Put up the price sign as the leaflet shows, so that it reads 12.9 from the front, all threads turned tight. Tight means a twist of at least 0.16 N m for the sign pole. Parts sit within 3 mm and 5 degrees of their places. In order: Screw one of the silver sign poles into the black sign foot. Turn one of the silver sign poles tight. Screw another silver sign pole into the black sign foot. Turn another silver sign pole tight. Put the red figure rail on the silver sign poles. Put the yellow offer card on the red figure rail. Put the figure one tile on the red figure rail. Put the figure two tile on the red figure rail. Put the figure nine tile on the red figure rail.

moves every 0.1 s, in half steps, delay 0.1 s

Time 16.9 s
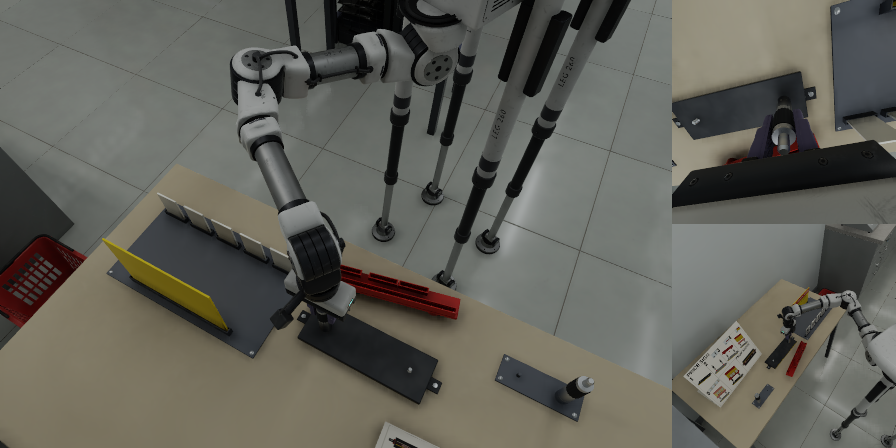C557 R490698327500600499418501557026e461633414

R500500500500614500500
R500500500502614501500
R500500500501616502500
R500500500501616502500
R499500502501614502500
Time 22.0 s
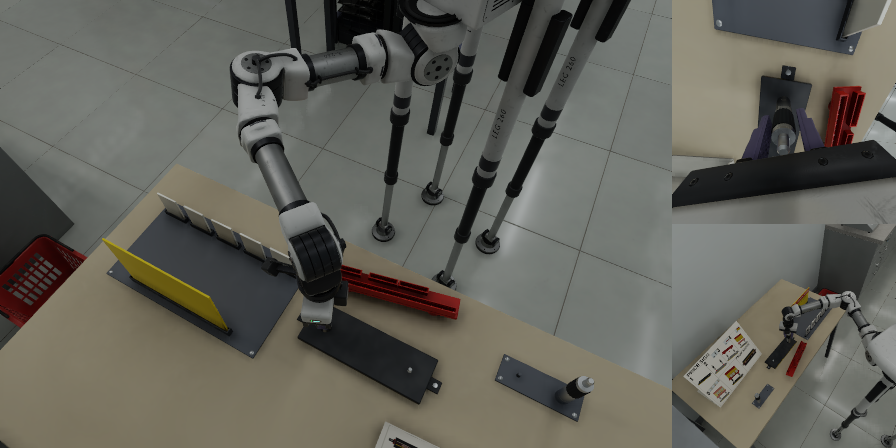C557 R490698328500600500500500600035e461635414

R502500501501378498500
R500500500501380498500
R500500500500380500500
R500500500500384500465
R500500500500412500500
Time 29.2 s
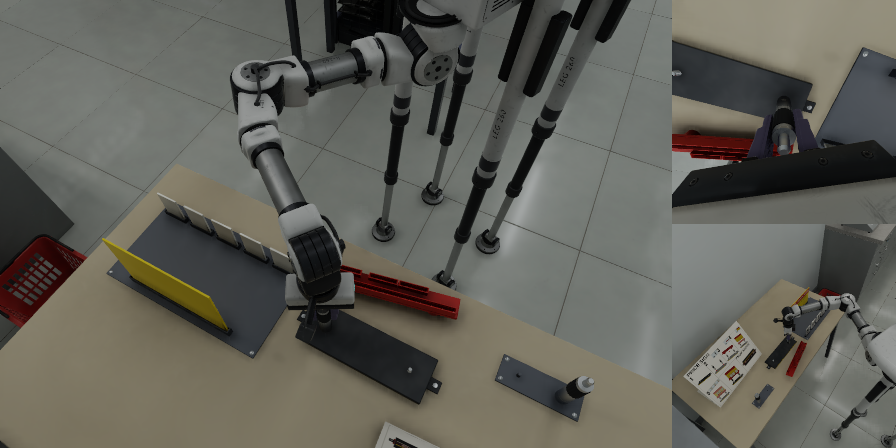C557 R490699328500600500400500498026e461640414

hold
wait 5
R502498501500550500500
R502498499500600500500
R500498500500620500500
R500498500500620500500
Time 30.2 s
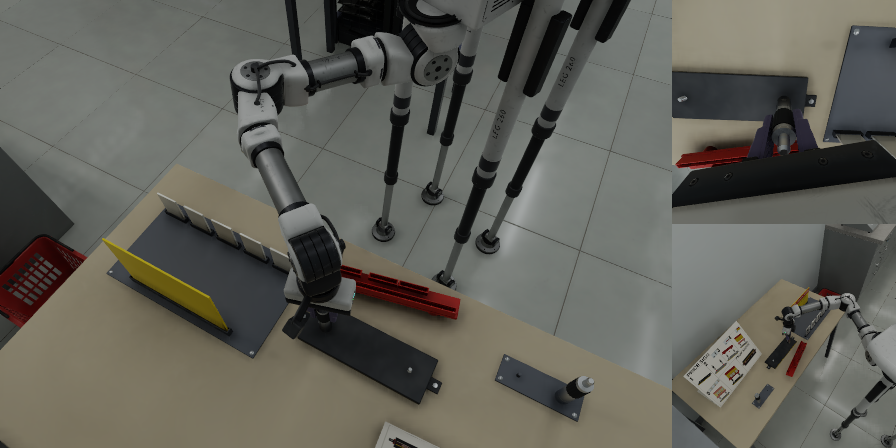C557 R490699328500600500406500533026e461639414

R500498500500620500500e499498502
R500498500499620502500
R500498500499622502500
R500498500499622502500
R500498500501622502500
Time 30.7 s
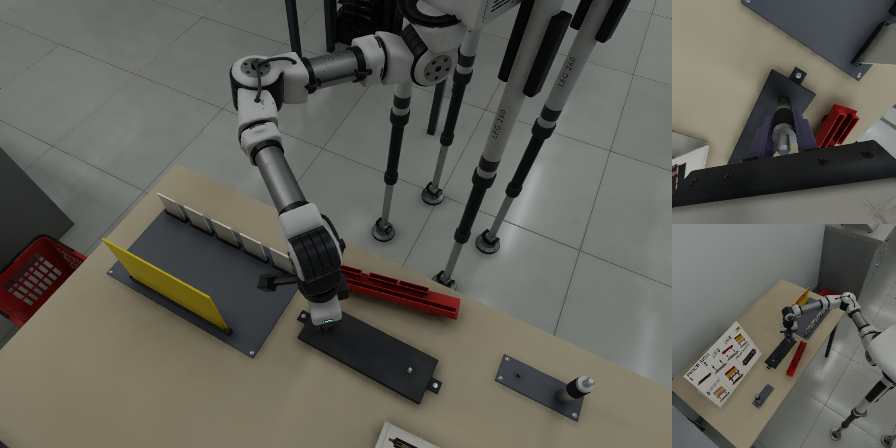C557 R490699327500600499488501599026e461637414

R500498500501622502500
R500498500501620502500
R500498500501620502500
R499498502501622502500
R499498502501622502500
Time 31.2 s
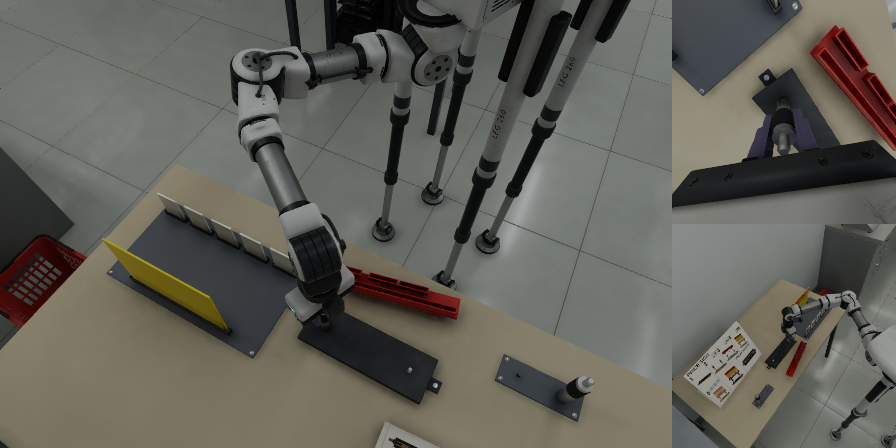C557 R490699327500600499584500554026e461633414

R499498502501620502500
R499498502501620502500
R500498500502622501500
R502498501502622501500
R502498501502622501500
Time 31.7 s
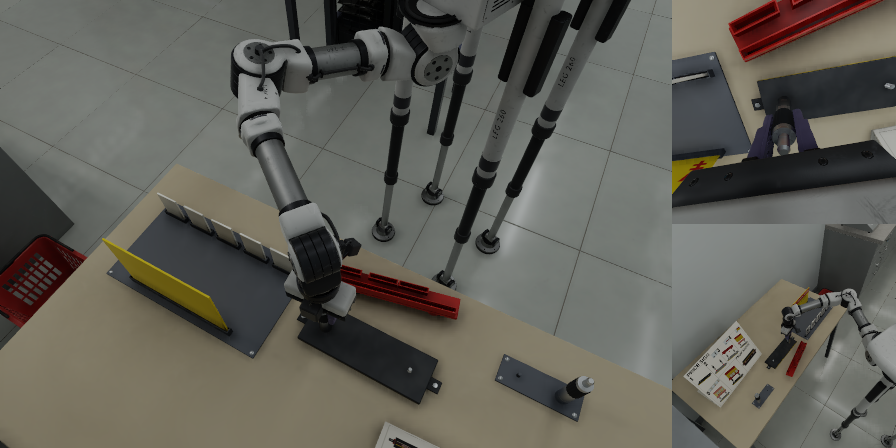C557 R490699327500600500585500447026e462629414

R501498502502620501500
R501498502502620501500
R502498501502622501500
R502498501502622501500
R502498501502616501510
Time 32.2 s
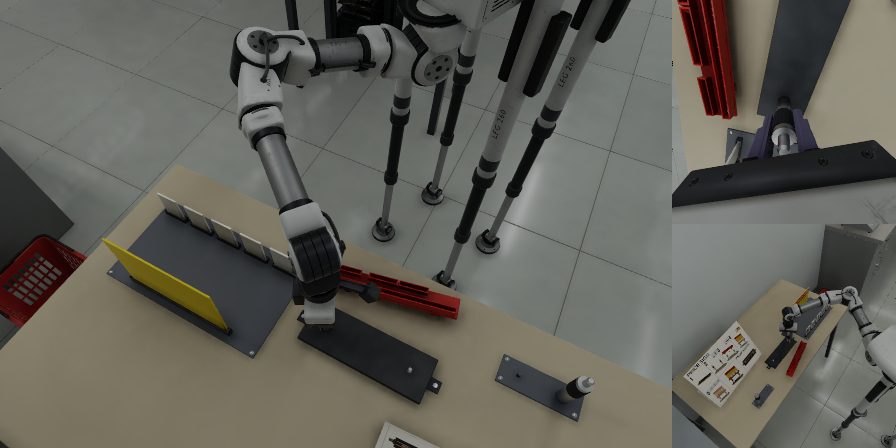C557 R490699327500600500489500401026e464623413

R502498501502588501509e505490497
R500498500502554501500
R500498500502526501500
hold
hold
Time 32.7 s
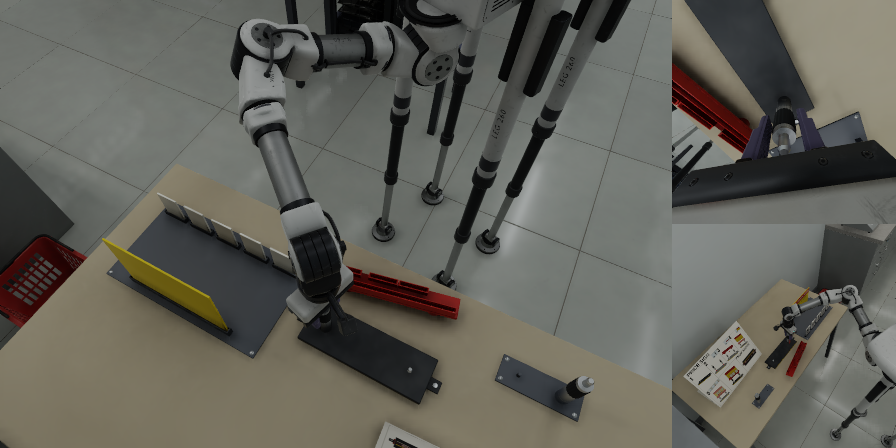C557 R490698327500600500429500430035e466619413

hold
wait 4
R498502501
hold
hold
hold
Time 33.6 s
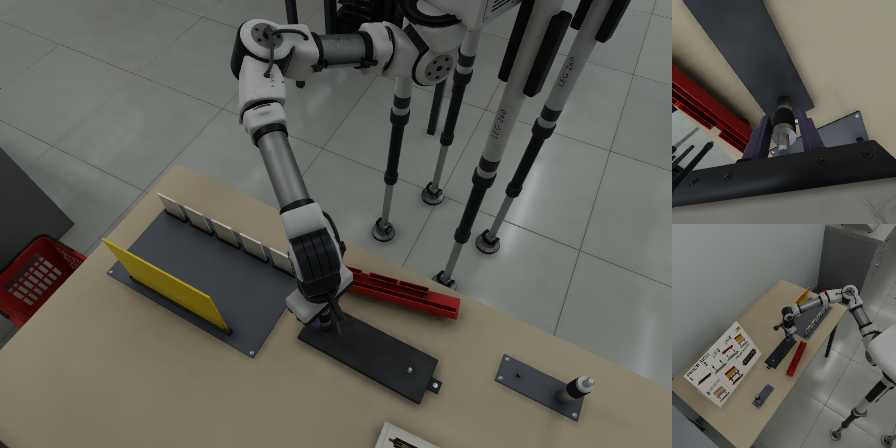C557 R490699328500600500429500430035e466620413

R500500500501450498500
R500500500501400498500
R500500500500380500500
R500500500500380500500
R500500500500380500500
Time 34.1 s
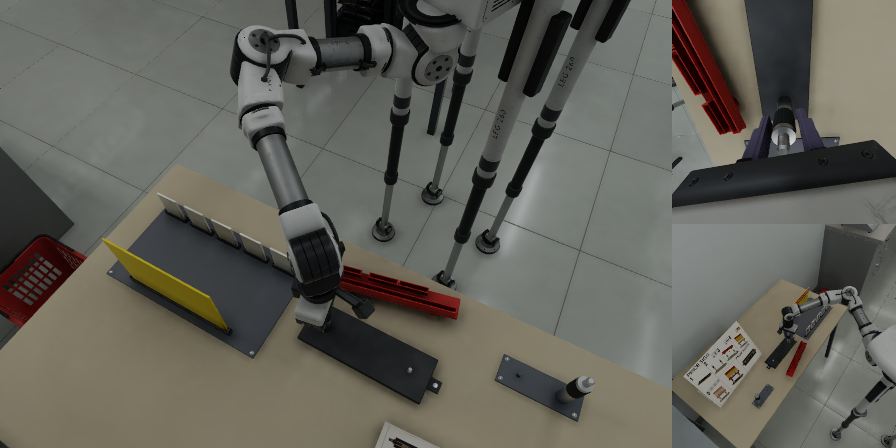C557 R490699328500600501479501402035e464623413

R500500500501380498500
R500500500501378498500
R500500500500378500500
R500500500500378500500
R500500500501380498500
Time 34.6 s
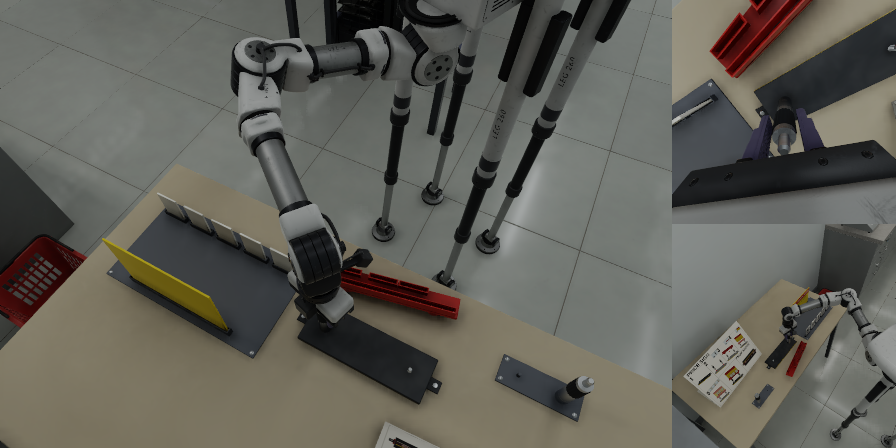C557 R490699328500600501579501438035e463628413

R500502500501380498500
R500500500498380499500
R500500500500378500500
R500500500500378500500
R501500498501378498500
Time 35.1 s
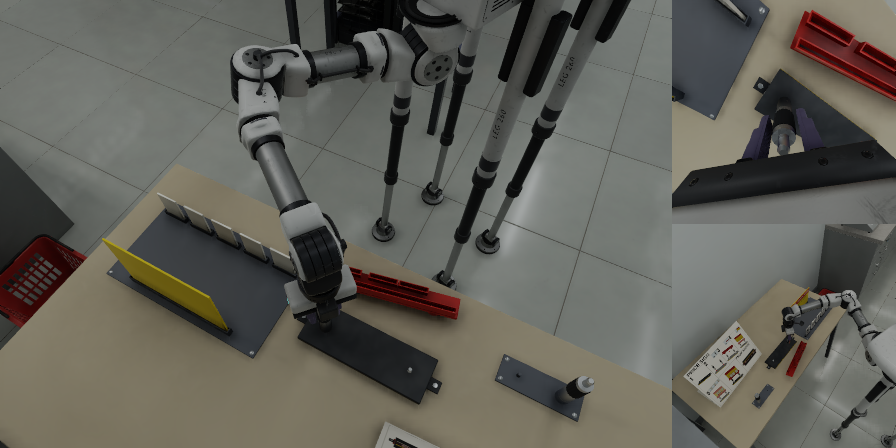C557 R490699328499600500590501544035e462633414

R500500500501380498500
R500500500500380500500
R500500500500378500500
R500500500501378498500
R500500500501380498500
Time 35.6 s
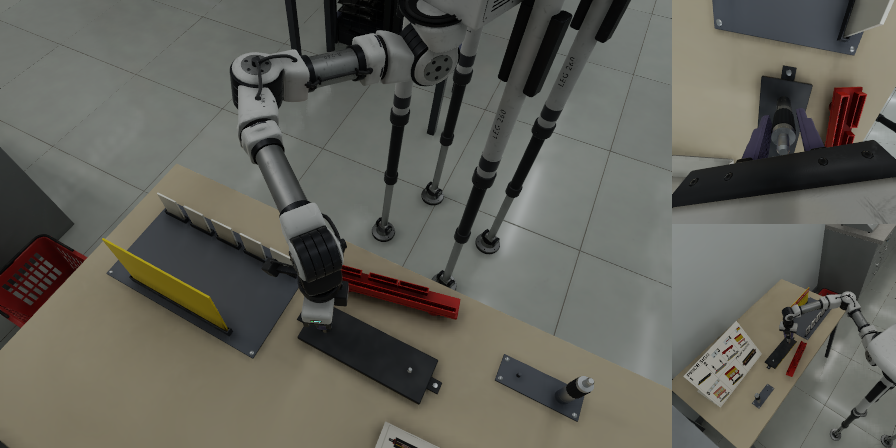C557 R490699328500600499499501600035e461636414

R500502500500380500500
R500500500500378500500
R500500500500378500500
R500500500500386500465
R500500500500414500500
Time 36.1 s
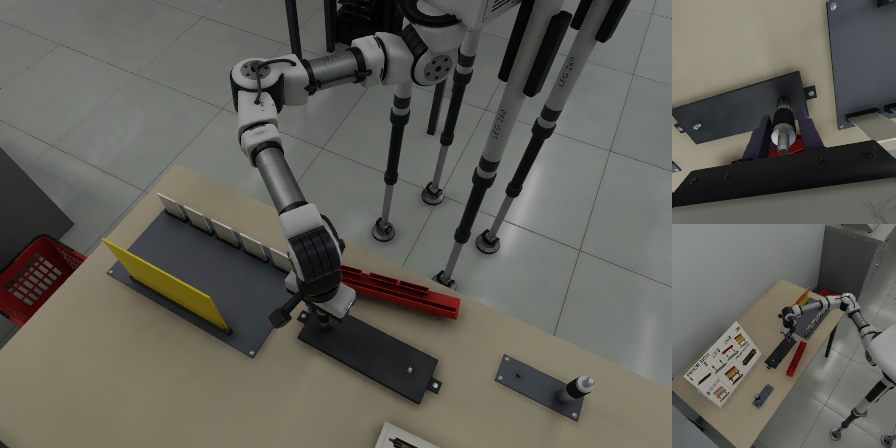C557 R490699328500600499410501543035e461639414

R500500500500444500500
R500500500500474500500
R500500500500492500500
hold
hold
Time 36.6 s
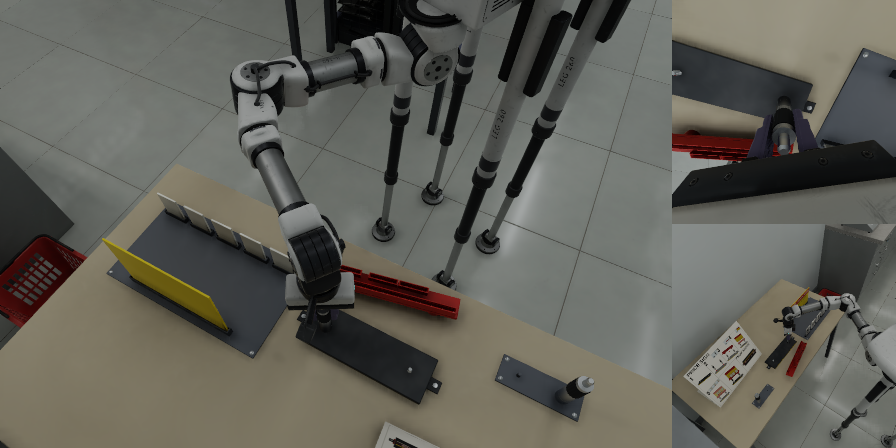C557 R490699327500600499400500498026e460640414

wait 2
R500500500500550500500
R500502500500600500500
R500502500500620500500
R500502500500620500500
R500502500500620500500e500498500
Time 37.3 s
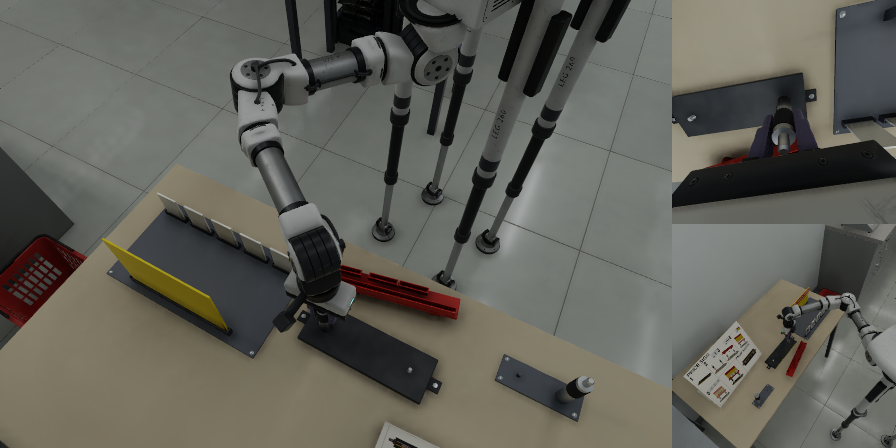C557 R490699327500600499415501553026e461639414

R500502500500622500500
R500502500500622500500
R500502500500622500500
R500502500502622501500
R500502500501620502500
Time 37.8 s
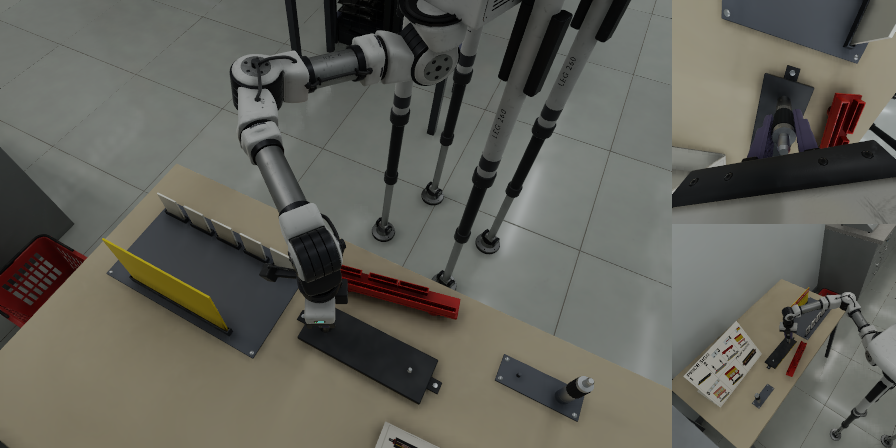C557 R490699327500600499511501599026e461637414

R499502502501620502500
R499500502501622502500
R499500502501622502500
R499500502501620502500
R499500502501620502500
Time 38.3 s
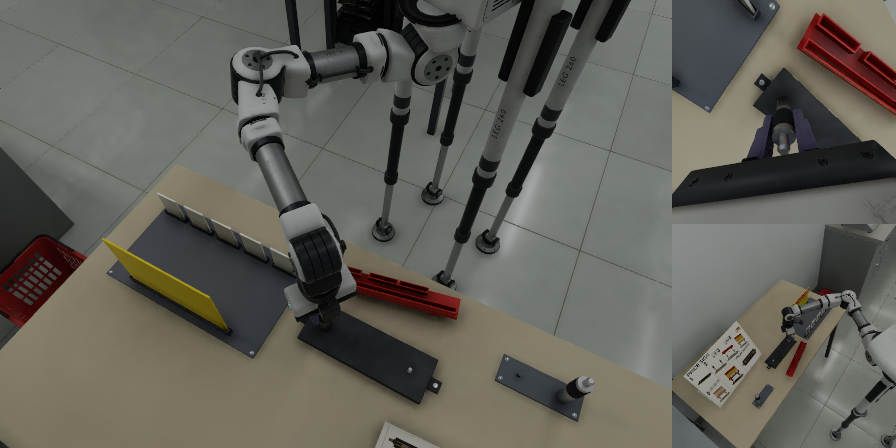C557 R490699327500600500594500533026e462633414

R499500502501622502500
R499500502501622502500
R499500502502622501500
R499500502502620501500
R499500502501620502500
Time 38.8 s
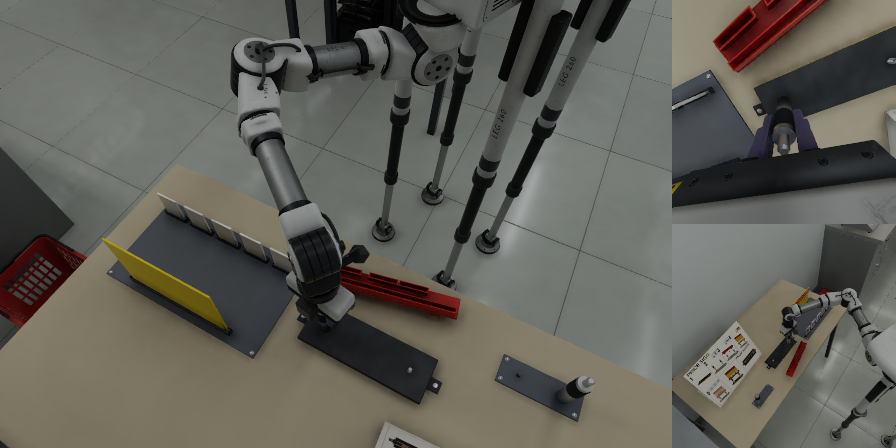C557 R490699327500600500571499430026e463628413

R499500502502622501500
R499500502502622501500
R500500500502620501500e507484496
R500500500502616501510
R500500500502588501509
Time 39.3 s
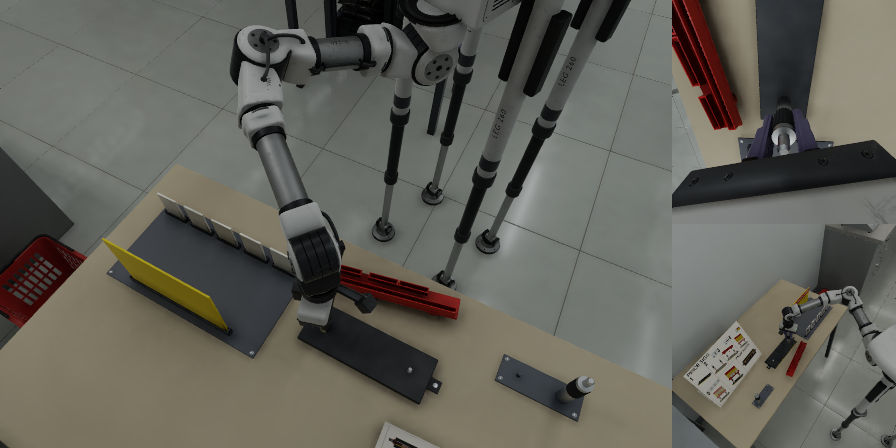C557 R490699327501600499468500405026e464622413

R500500500502556501500
R499500502502526501500
hold
R500500500
hold
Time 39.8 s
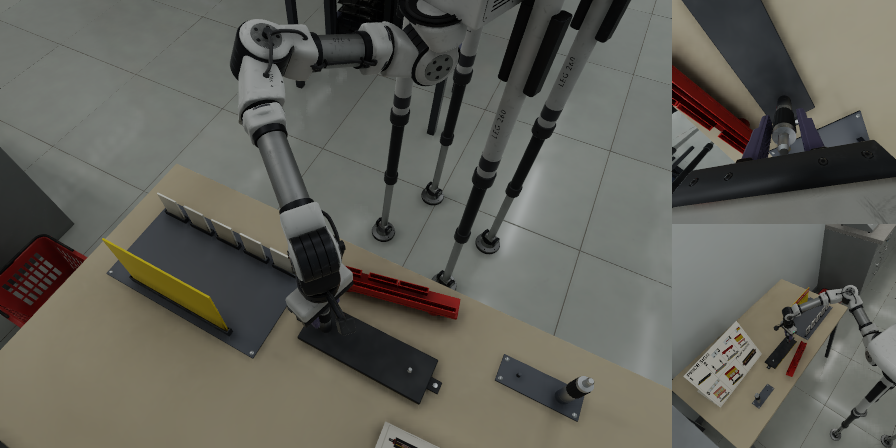C557 R490699328500600500428500430035e465620413

hold
hold
R500500500500452500500
R500500500501404498500
R500500500501386498500
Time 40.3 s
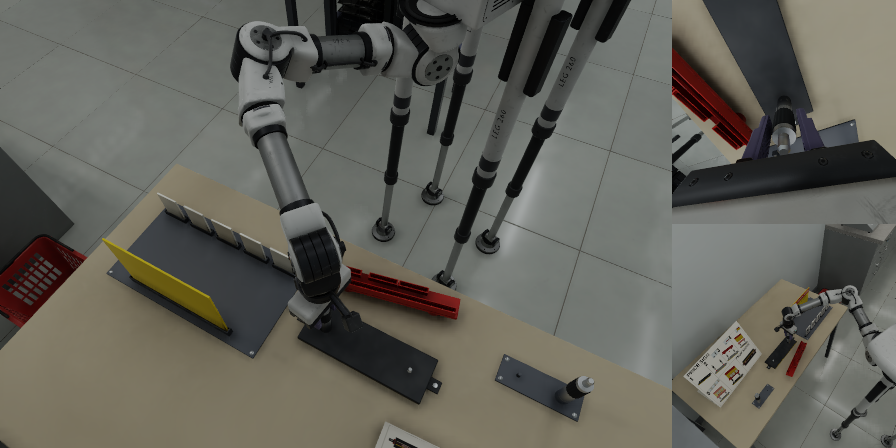C557 R490699328500600500447500415035e465621413

R500500500500384500500
R500500500500382500500
R500502500500382500500
R500500500500384500500
R500500500500384500500
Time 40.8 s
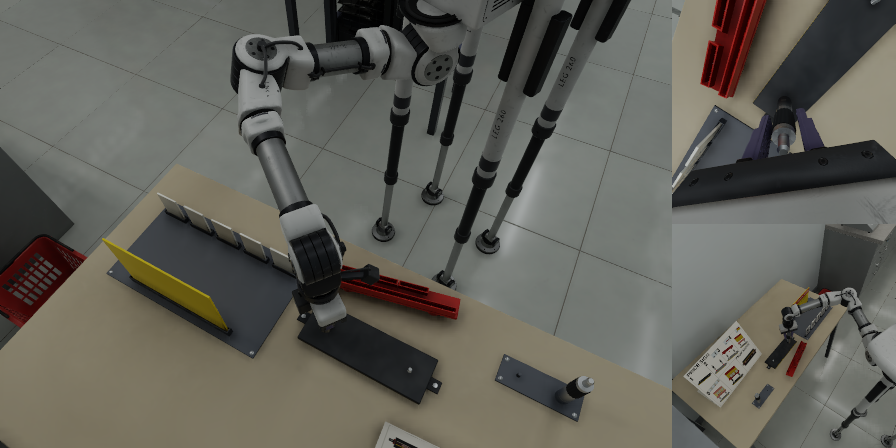C557 R490699327500600500550501413035e463627413

R500500500501384498500
R500500500501382498500
R500500500500382500500
R500500500500384500500
R500500500501384498500
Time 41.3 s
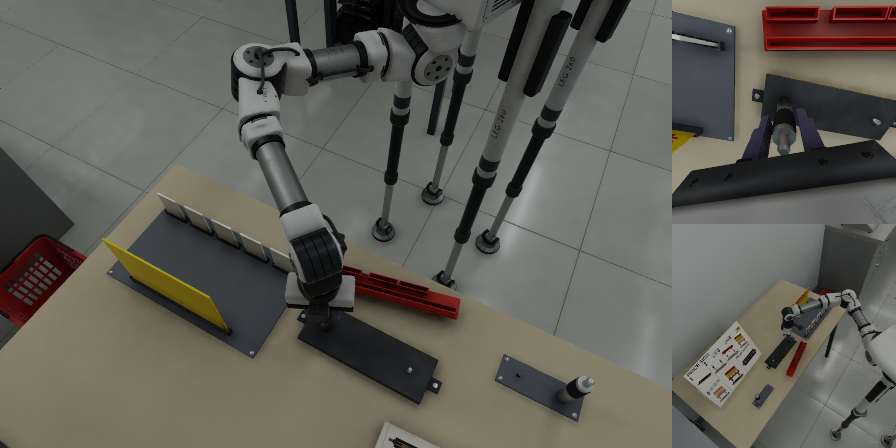C557 R490699328499600500600501504035e462631413

R500502500501382498500
R500502500500382500500
R500500500500384500500
R500500500501384498500
R500500500501384498500
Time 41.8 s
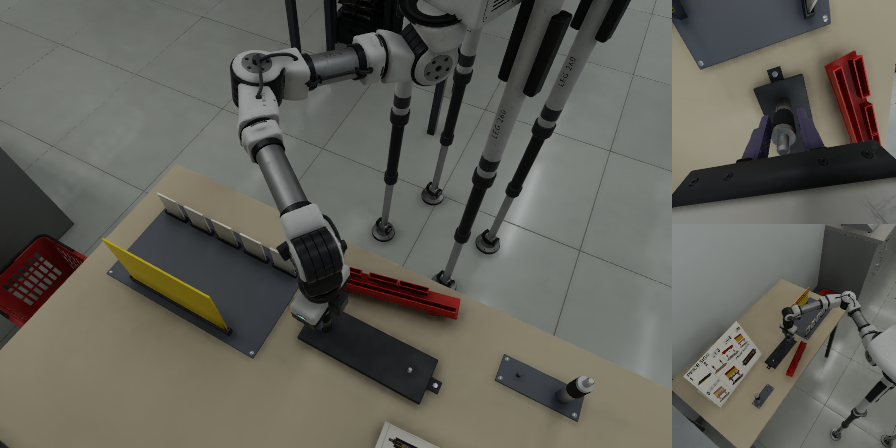C557 R490699328499600500544501590035e461635414

R500500500500382500500
R500500500500382500500
R500500500501384498500
R500500500501390498465
R500500500500416500500
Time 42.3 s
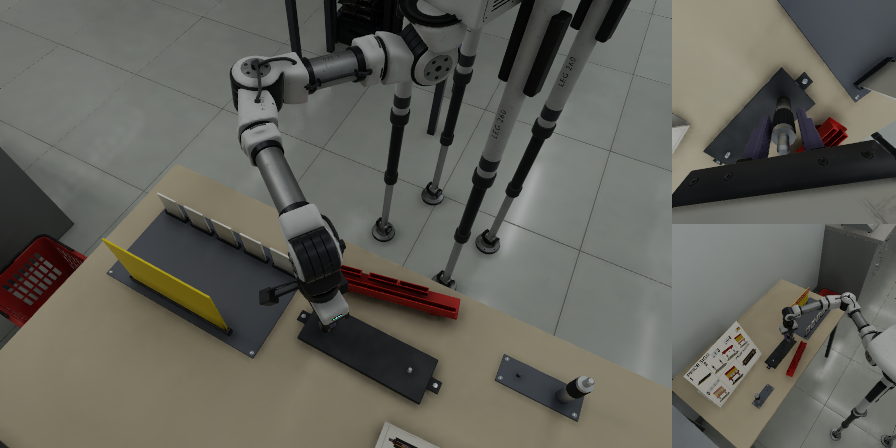C557 R490699328500600499442501581035e461638414

R500500500500446500500
R500500500500474500500
R500500500
hold
hold
hold
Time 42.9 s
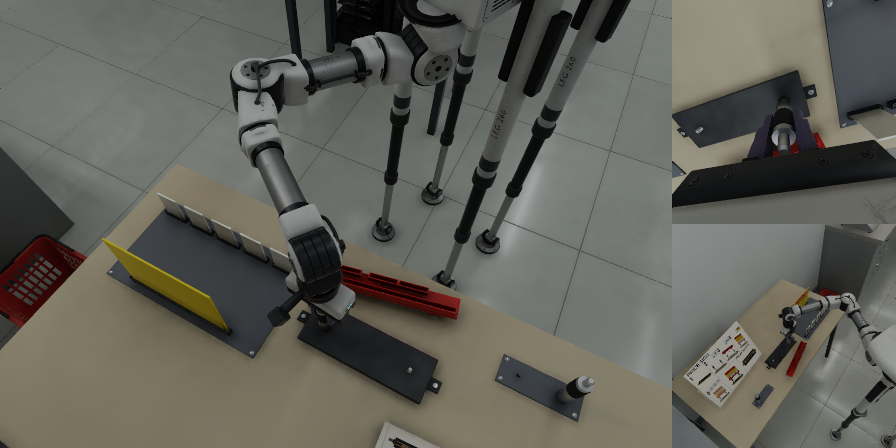C557 R490699327500600499417501556026e461639414

hold
R500500500500548500500
R500500500500594500500
R500500500500612500500e499498502
R500500500500614500500
R500500500500614500500
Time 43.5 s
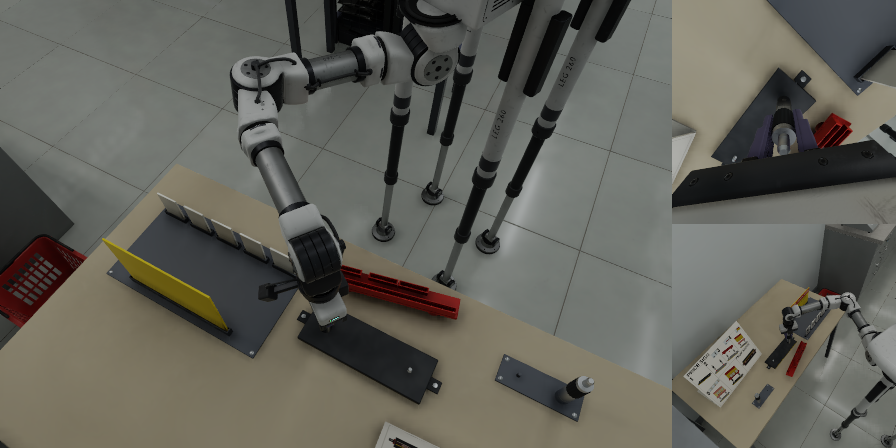C557 R490699327500600499469501595026e461638414

R500500500499614502500
R500500500501614502500
R499500502501614502500
R499500502499614502500
R499500502501614502500
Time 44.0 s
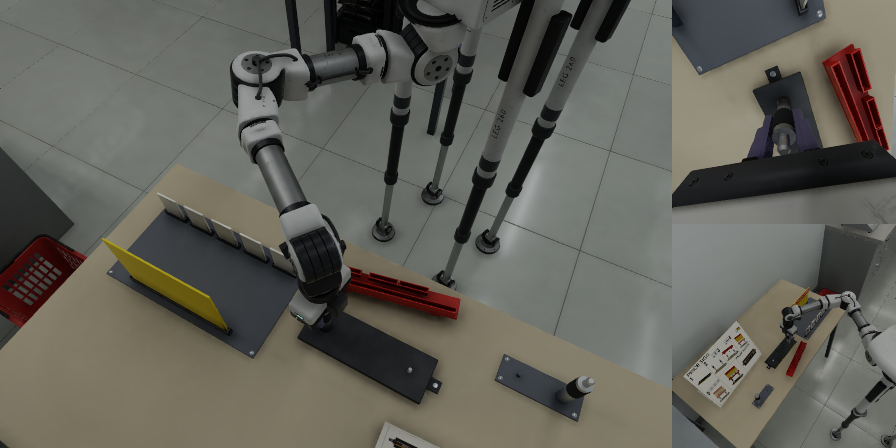C557 R490699327500600499567501574026e461635414

R499500502501614502500
R499500502501614502500
R499500502501614502500
R499500502501610502500
R499500502501588502500
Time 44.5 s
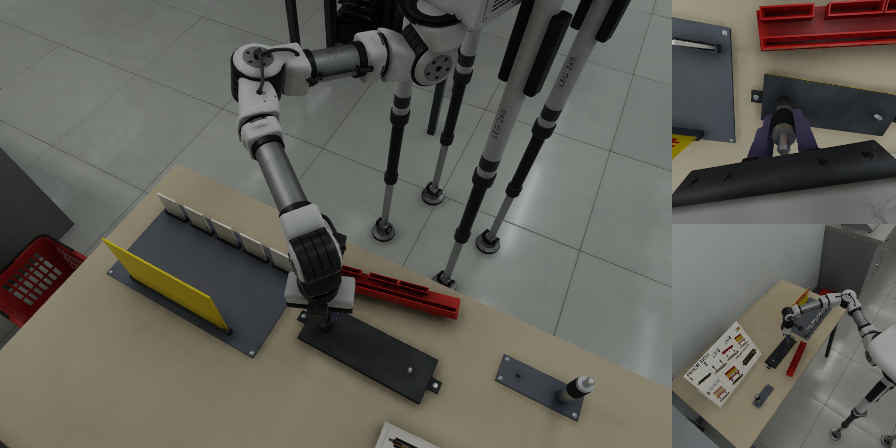C557 R490699327500600500598500478026e462631414

R499500502502566501500
R499500502502554501500
R499500502501552502500
R499500502502552501500
R499500502502552501500
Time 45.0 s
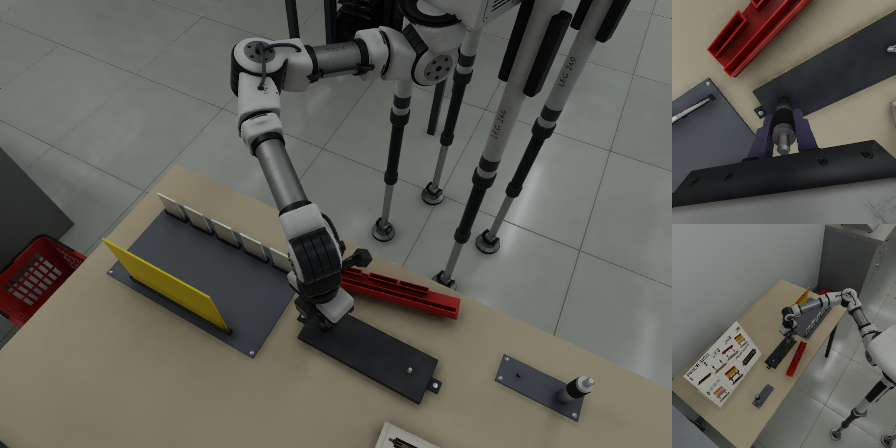C557 R490699327500600500569499427026e463629413

R499500502502552501500
R499500502502554501500
R499500502502554501500
R500500500500498500500
hold
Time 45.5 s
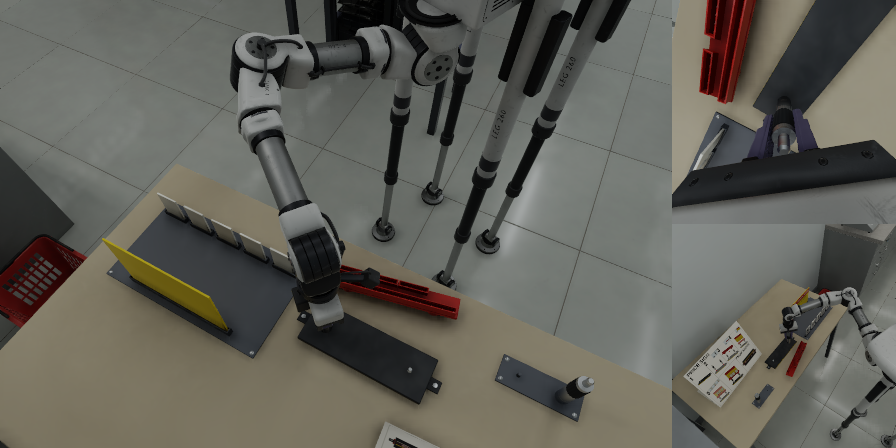C557 R490699327500600499531499405026e463626413

hold
hold
hold
R500500500500510500500
R500500500500522500500
R500500500500520500500
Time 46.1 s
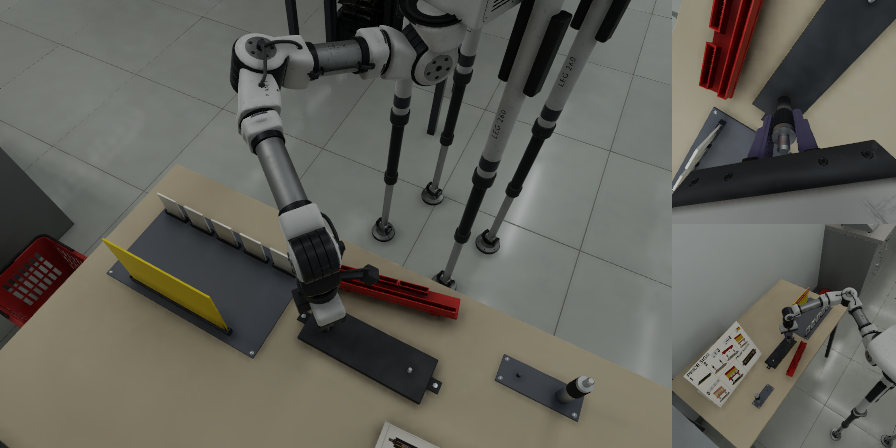C557 R490699327500600499537499407026e463626413

hold
hold
R500500500500502500524
hold
hold
hold
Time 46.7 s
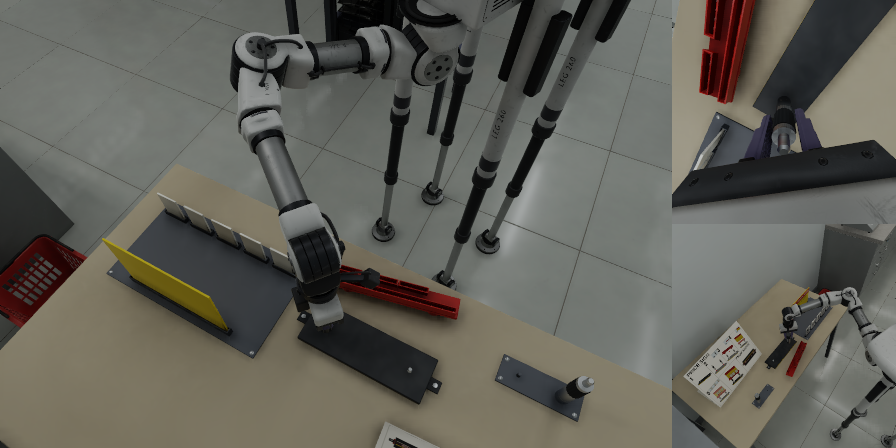C557 R490699327500600499531499405039e463626413

hold
hold
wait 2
R500482500
R502460501
R510440501500494500500
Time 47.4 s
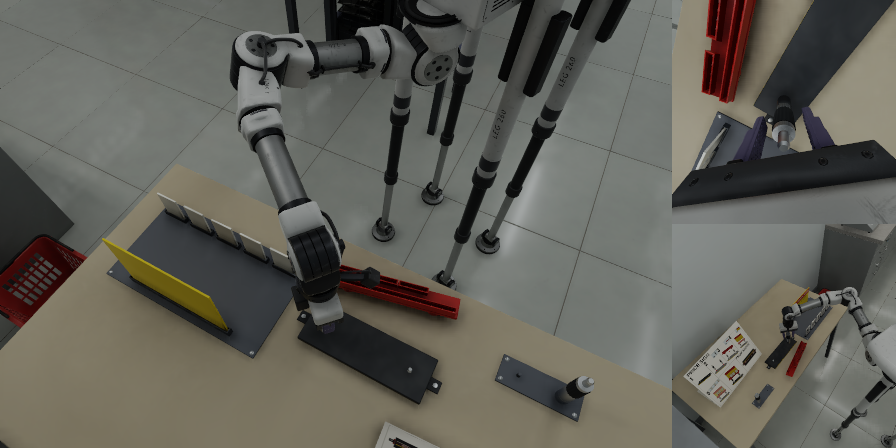C557 R490697327500600500531499405050e463625414

R526434503500484500500
R562444508500464500500
R595462509500444500500
R613482503500432500500
R617496494500428500500
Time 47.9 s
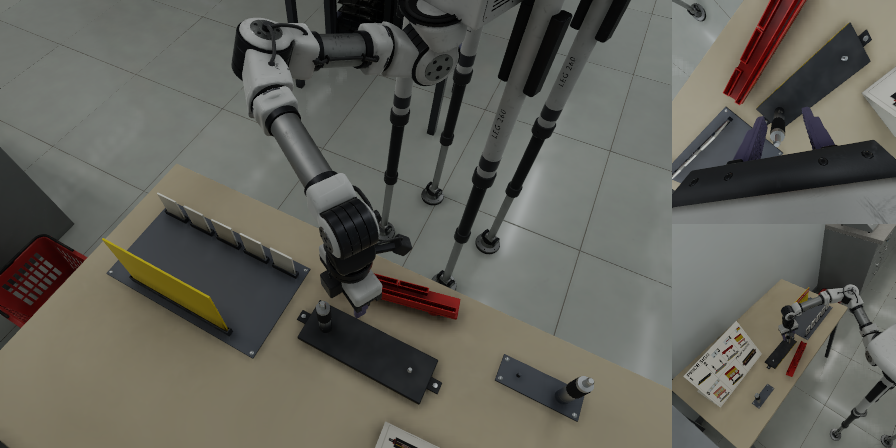C557 R506683329500600499559499419050e466618412

R617502481500428500500
R615502471500428500500
R613500464500428500500
R612500460500428500500
R611502455500428500500
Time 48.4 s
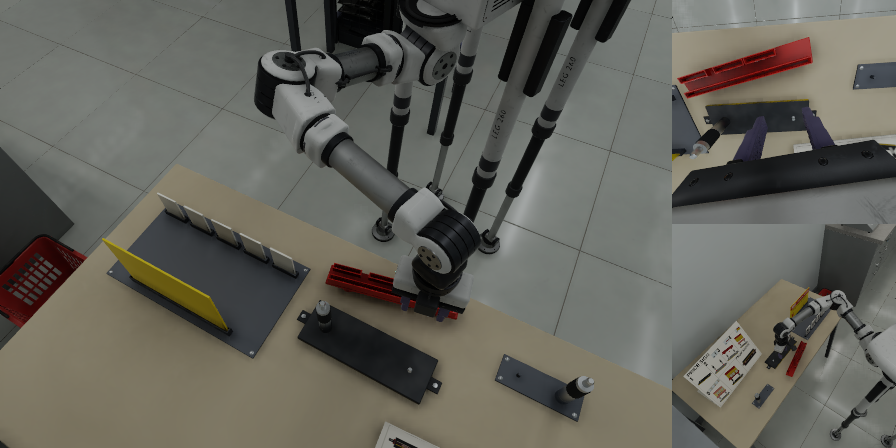C557 R537683322500600499597500474050e477621395

R612502451500428500500
R611502449501428498500
R609502448500426500500
R610502446498426499500
R611504447498428499500
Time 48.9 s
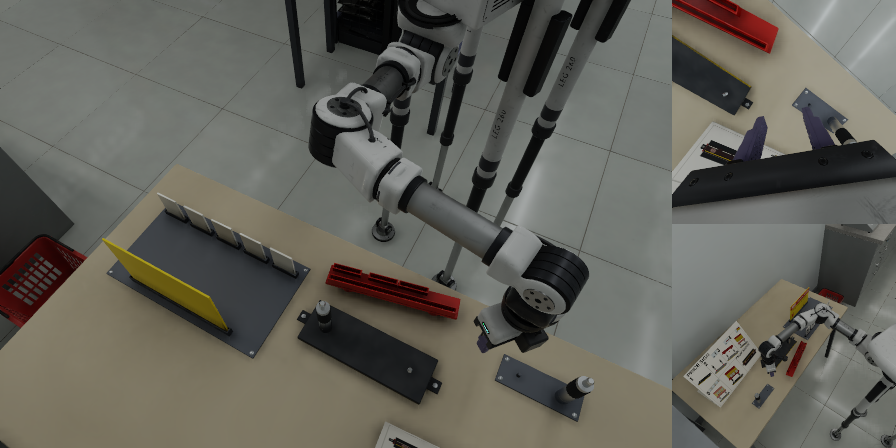C557 R566684309500600500591500541050e499626374

R605506449498432499500
R598510452498436499500
R581512460500446500500
R567514466498456499500
R546516475498468499500
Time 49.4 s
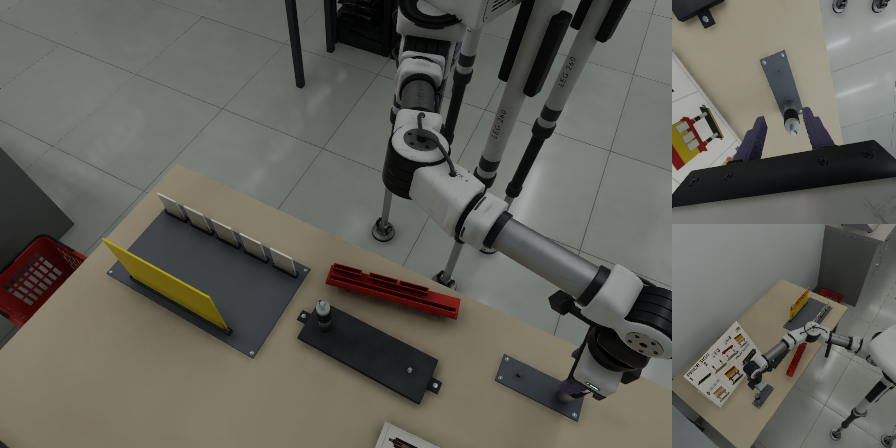C557 R592686297500600500554500584050e527632362

R527518484498480499500
R510512492
hold
R500500500
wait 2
R500514500
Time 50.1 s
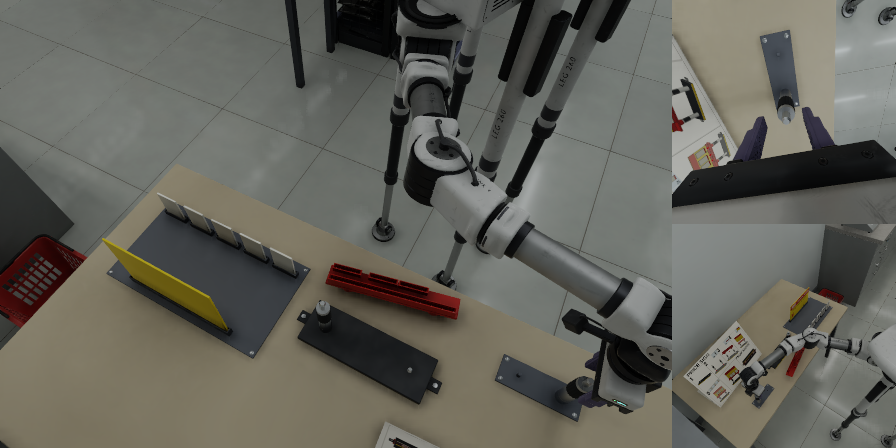C557 R597689294500600499543500590050e535634361

R501530502
R501544502
R501546502
R501540502
R501530502
